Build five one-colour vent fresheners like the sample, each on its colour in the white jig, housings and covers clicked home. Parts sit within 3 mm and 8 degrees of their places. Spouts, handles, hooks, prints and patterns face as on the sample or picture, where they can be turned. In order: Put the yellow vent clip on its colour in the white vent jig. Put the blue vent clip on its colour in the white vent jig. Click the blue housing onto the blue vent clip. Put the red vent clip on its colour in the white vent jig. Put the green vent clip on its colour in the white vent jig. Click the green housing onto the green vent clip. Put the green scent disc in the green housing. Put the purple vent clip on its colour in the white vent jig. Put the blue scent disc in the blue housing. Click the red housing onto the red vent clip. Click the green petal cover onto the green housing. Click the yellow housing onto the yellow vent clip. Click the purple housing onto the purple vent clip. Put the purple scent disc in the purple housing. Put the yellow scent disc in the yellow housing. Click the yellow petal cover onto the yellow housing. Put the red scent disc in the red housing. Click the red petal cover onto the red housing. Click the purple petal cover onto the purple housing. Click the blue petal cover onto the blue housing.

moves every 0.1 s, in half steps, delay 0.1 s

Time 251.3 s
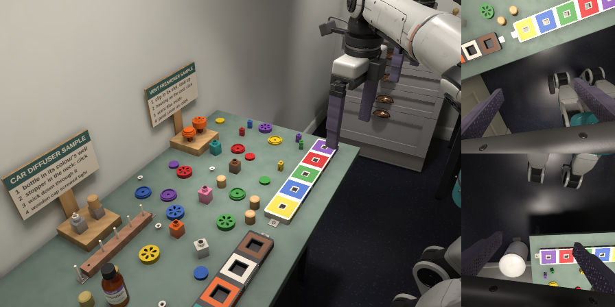C536 R614609491500600500432500427128e678554528 L556609417500600500568500573128e568546343

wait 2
L496500498
L494498495502498501500
L491496491504496500500
L487496485504494500500e507508479
L482496483506492501500e511508476
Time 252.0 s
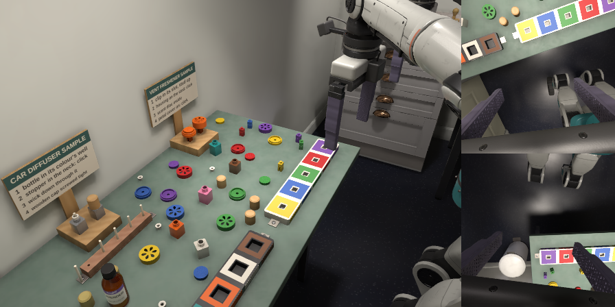C536 R614609491500600500432500427128e678554528 L555608416500600502567498574128e568548341

L480494482508492502500e511514472
L479496479508492502500e508520468
L477498474509490500500e509524467
L475498473509490500500e508528464
L475500473512490499500e508534464
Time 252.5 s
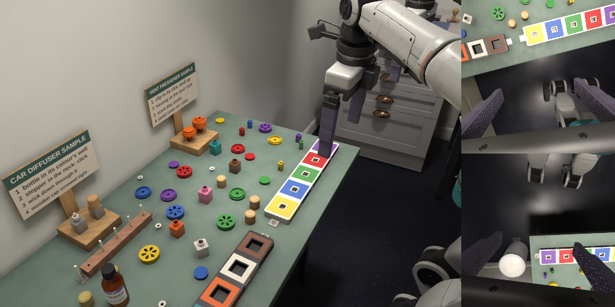C536 R614609491500600500432500427128e678554528 L549607410499599510560492579128e571552333

L475504473512490499500e509536462
L477508474514490498500e506542463
L478510477514492498500e502548466
L480514482515494496500e498554471
L482518487513496495500e496554474
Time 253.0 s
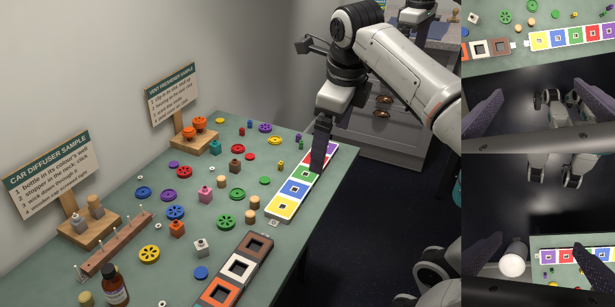C536 R614609490500600500432500427128e678554528 L542609403500597524553480582128e572564323

L483522494513498495500
L486524502515502496500
L489526510515504496500e481566493
L493526519513506495500e474564504
L497526530511510494500e471558511
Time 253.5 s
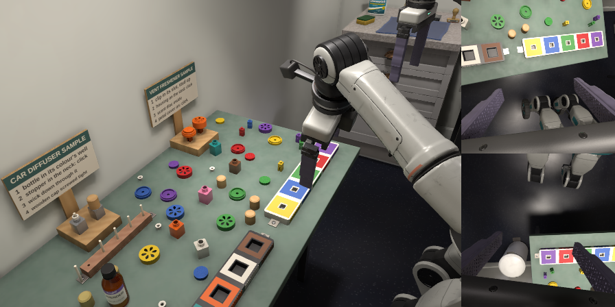C536 R614609490500600500432500427128e678554528 L538615404505592538552465578128e569581318

L502524538510514493500e467550518
L508522545509516495500e461546528
L515520553509516495500e460544534
Re502500501 L522518558507518494500e459534541
L529514562504520495500e459520545
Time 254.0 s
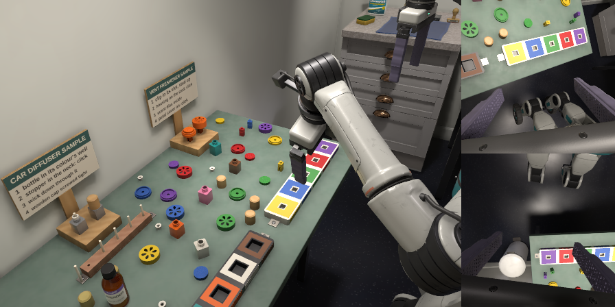C536 R614609491500600500432500427128e678554528 L540621416516588544560456566128e560595324

Re500496500 L535510567502524496500e458508553
Re501498498 L537510563499524497500e460500554
Re502500496 L536506556496522498500e464490554
Re499500497 L537504550494520499500e469482554
L535502545492518503500e474474552
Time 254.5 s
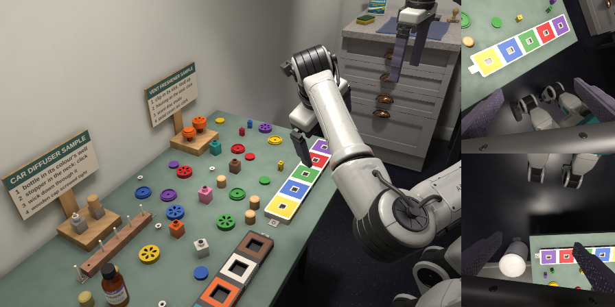C536 R614609491500600500432500427128e678553527 L550624432528588538572454553128e549597339

L531502538490518507500e478468547
L528502530489518510500e483458547
L522502523488514512500e488452545
L516502518486512511500e492452541
L509502513486510511500e497452536
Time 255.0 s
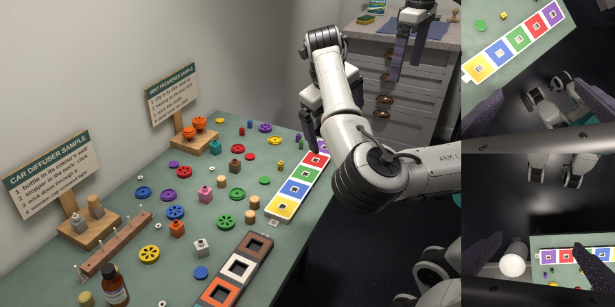C536 R614609491500600500432500427128e678553527 L557624441525594524582466545128e543587352

L505502509487508514500e502450529
L500500504486506516500e505450527
L496498500487504514500e509450524
L493496497489502515500e510456516
L489496495489500515500e511460514
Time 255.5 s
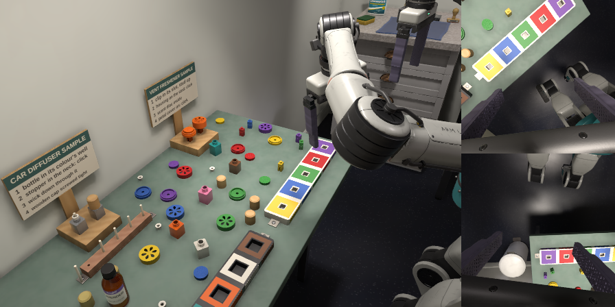C536 R614609491500600500432500427128e678553527 L558624442514598510588483543128e544573361

L490496493490500513500e512462517
L489496495491500511500e513466510
L489496495493498510500e512472508
L490496493494498508500e511476505
L492496494495500506500e507482503
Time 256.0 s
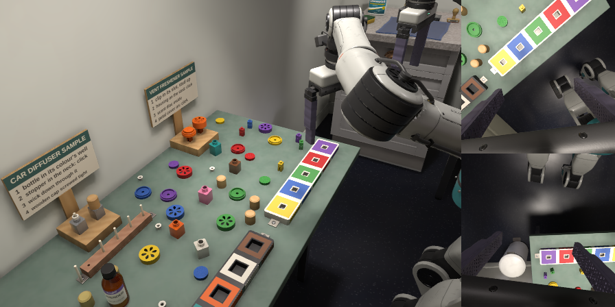C536 R614609491500600500432500427128e678554527 L555623441503600502589497545128e547563365

L494496495e505488503
L496498498499500502500
L498500499499498502500
L500500500
hold
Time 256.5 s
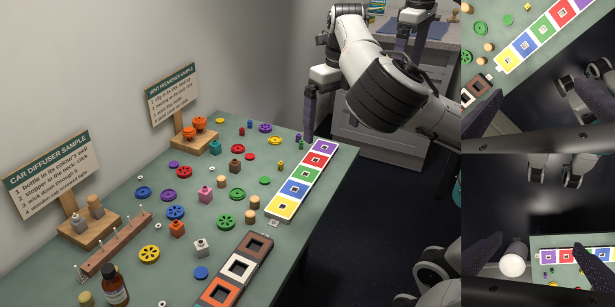C536 R614609491500600500432500427128e678553527 L554623440500600500589500546128e548560365

hold
B501500503
B504500512
B509500526
B515501540
L498502499 B519501552
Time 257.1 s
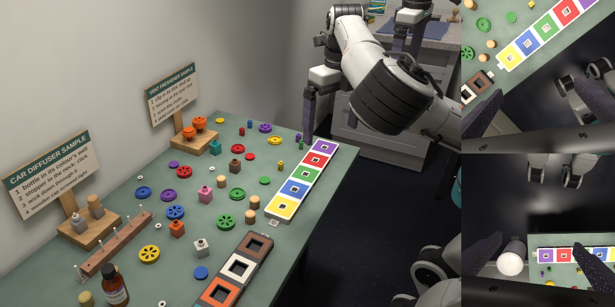C536 R610609490500600500435500424128e672553529 L552623437500600500587500549128e549560362

R496500498 B522501562
L499500497 B524501568
B526502572
B526502572
B525502570
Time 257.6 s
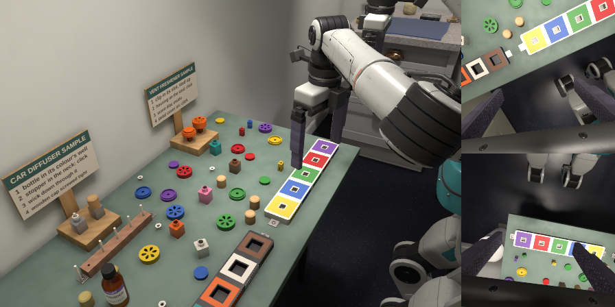C536 R583609481500600500454500411128e635553534 L539623416500600500573500568128e555560343

B522501564
B519501556
B516501545
B512501532
B506500518
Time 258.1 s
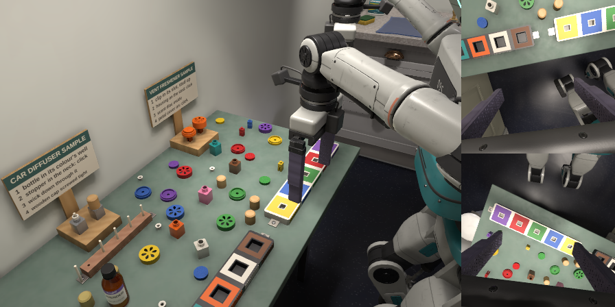C536 R561609468501600500476500403128e599553531 L533623394500600500556500583128e564560326

R503500503 L501498503 B503500503
B508500486
B517499470
L496504505 B527499455
B534498444
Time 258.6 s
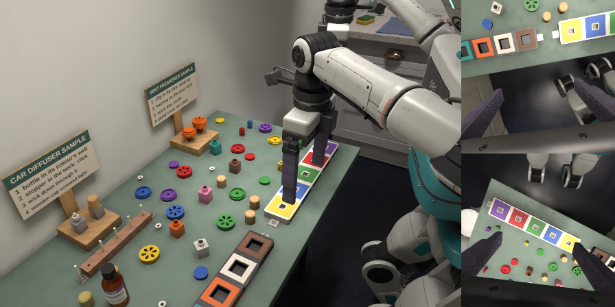C536 R557608470500600500475500403128e595553533 L528623397500600500557500582128e558560329

L498500504500502500500 B539498436
R501500503 B541497432
B541497431
B539498435
B534498443
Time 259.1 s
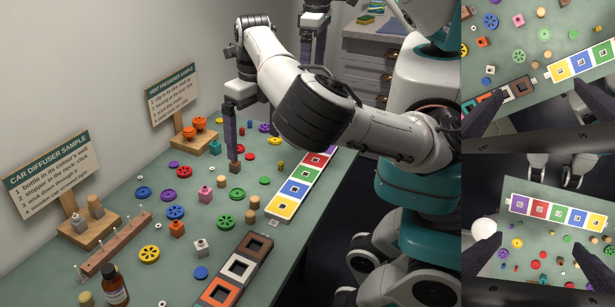C536 R550609496500600500452500412128e603554548 L504623433500600500575500566128e518560359

B527499455
B518499469
L502500496 B509500485
R500498496 L501500494
hold
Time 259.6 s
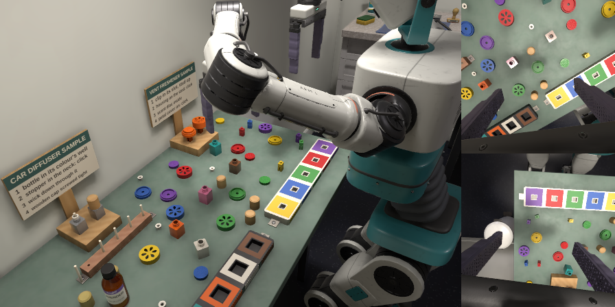C536 R549609514500600500440500420128e609554556 L494623457500600500584500554128e496560382

hold
hold
hold
hold
R490514508500508500460
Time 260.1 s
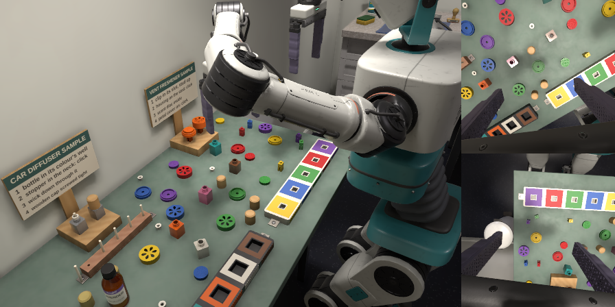C536 R549609513500600500440500420128e609553556 L494623456500600500584500554128e497560381

R479530521500518500460 L502502501500500500460
R468548531500526500460 L507510508498498499460
R460558539500532500500 L516520514498494499460
R456564543500536500460 L528536521496492498500
R454564543501536503460 L537548530495488496500
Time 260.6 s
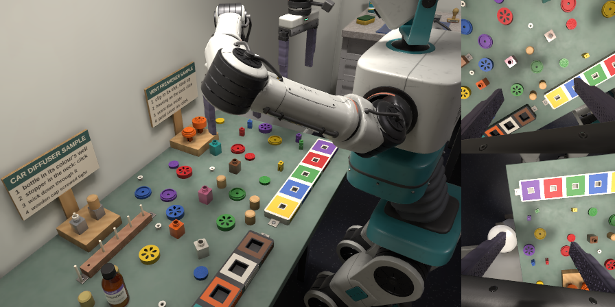C536 R542618519501600500426500433105e606558558 L496625458500600499583500556128e496560383

R454564543501536503460e481522502 L543554535495486496460
R456564543500536500460e478522501 L547558537495486496460
R457564542500536500469e476526500 L549560538496486494460
R456564543501536503500 L549560538496486494477e496502562
R456562543501536503500 L549560538496484494500
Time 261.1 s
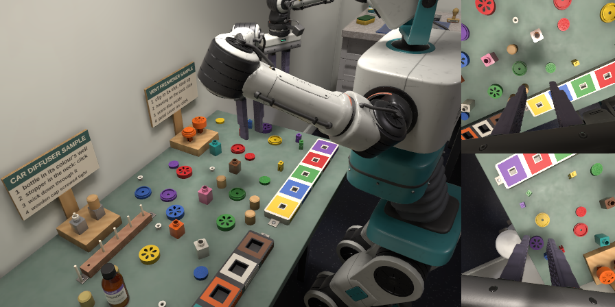C536 R530636531501600499408501462029e599565558 L508640467504600495576500566033e494561397

R455562541502536501500 L548558540495484496500
R455564541502536501500 L546560539496486494500
R456564543501536503500 L546560539496486494500
R457564542501536503500 L545560536498484495500
R457566540500536500500 L543560535498486495500e506522560
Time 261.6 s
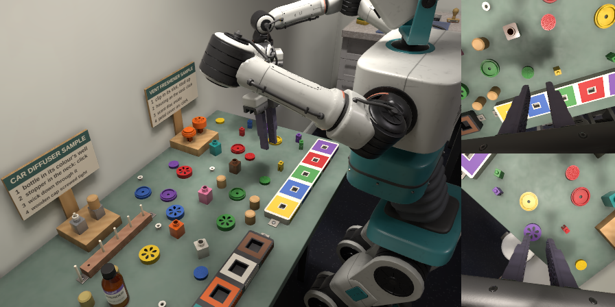C536 R518653542500600500400500495029e591575557 L521656477510599490565501576029e493565416

R461568537502536501500 L535558529498488495500
R467566533501532503500 L528552521498488495500
R477554520501524503500 L516538512499492497500
R490538508502514501500 L506526505
R495518502502506501500 L502514501500498500500
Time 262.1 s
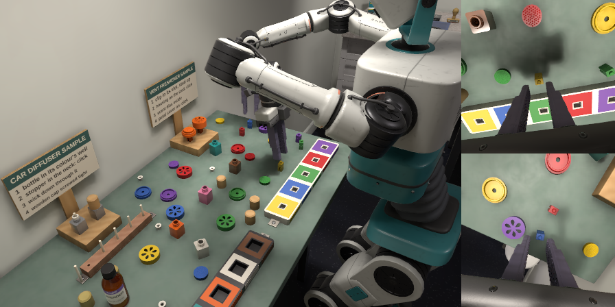C536 R509671551500600500403500526029e582587553 L529671484515598489557500582029e494571429

L500504500
R500500500
hold
L500500500
L500510500
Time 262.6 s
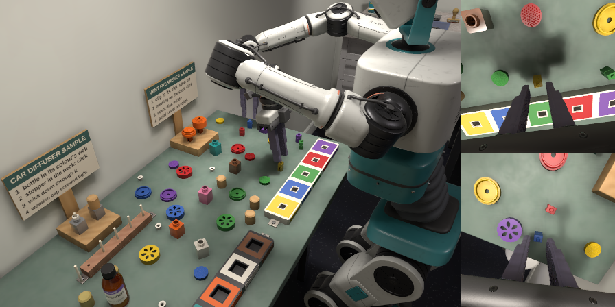C536 R508673552500600500404500528029e581588553 L530673484516598489556500583029e494573429

L500520500500498500500
L500526500501496498500
L502526501
L500520500
L500514500499500502482
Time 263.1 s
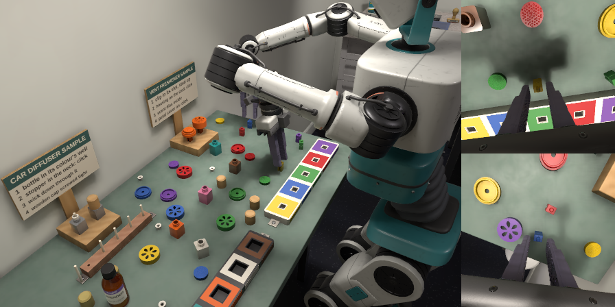C536 R508673552500600501404500528029e581588553 L530678484517598490554500584029e493576430

L500508500
L500504500
hold
hold
L500500500500498500493
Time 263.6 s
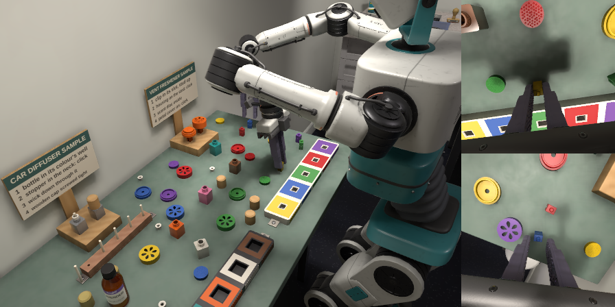C536 R508673552500600501404500528029e581588553 L530680484516598489554500584016e494577431

hold
hold
L500496500500500500504
L499482493
L498468479
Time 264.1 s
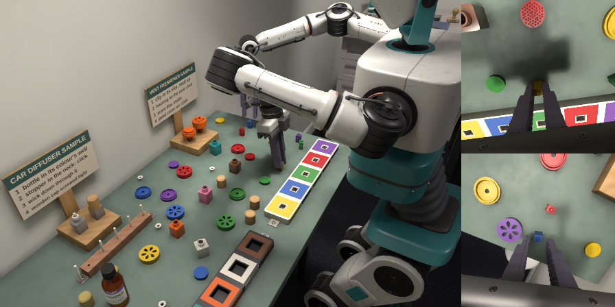C536 R508673552500600500404500528029e581588553 L530680484516598489554500584016e494576431

L497466450e491468447
L493470420e489466424
L490480403e486476410
L490490397
L491498395498500499500e486514392
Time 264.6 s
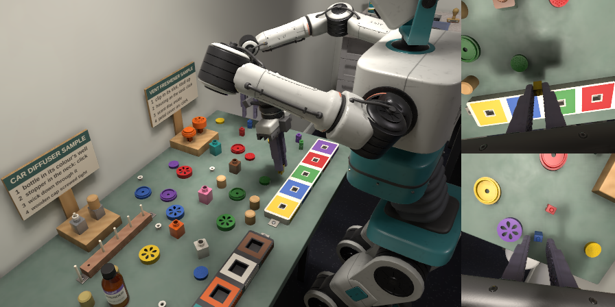C536 R508673552500600500404500528029e581588553 L528672468516598490553500585016e491569415

L492500397e486536381
L492500404e494546383
L492502413e504552392
L494506436
L495508463
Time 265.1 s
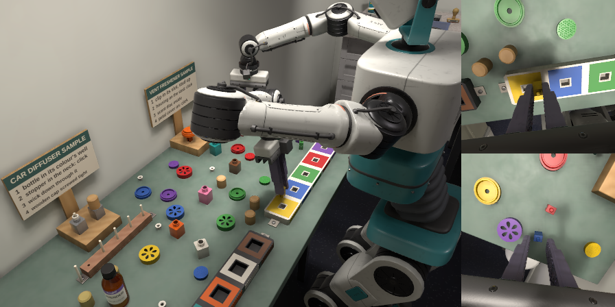C536 R508673552500600500404500528029e581588553 L526672442516598491553499585016e489578383

L498506486
hold
hold
hold
R501510498 L500506500
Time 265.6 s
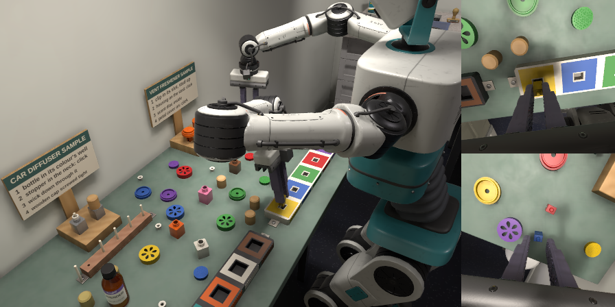C536 R508673552500600500404500528029e581588553 L525673437516598490553500585016e490581378

R500520496 L503512499e496516494
R499528497 L503516499e495524496
R498526499 L500516500e495520496
R500522500 L499518502
R500514500500500500482 L500518500500500500511
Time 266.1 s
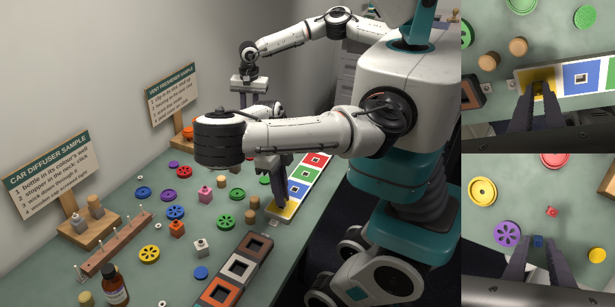C536 R508679551500600500404500528029e581591552 L525676437516598490553500585016e489584378

R500508500500498500500 L500510500
R500504500 L500504500500498500500
hold
hold
hold
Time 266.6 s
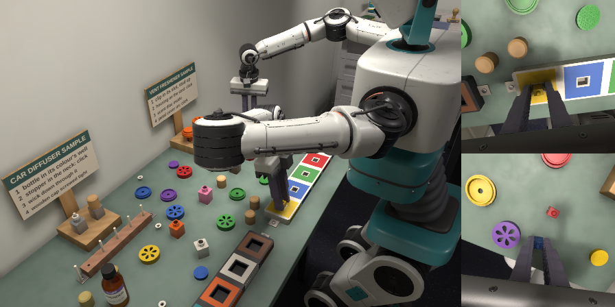C536 R508680551500600501404500527016e580592552 L526678437516598490553500585027e489586378

L500498500
R500500500500500500494 L500496500
R500496500 L500494500
R503484495500496500500 L500478500
R505470485500490500500 L495462502502498501500
R512466459500480500500 L472452507503494503500
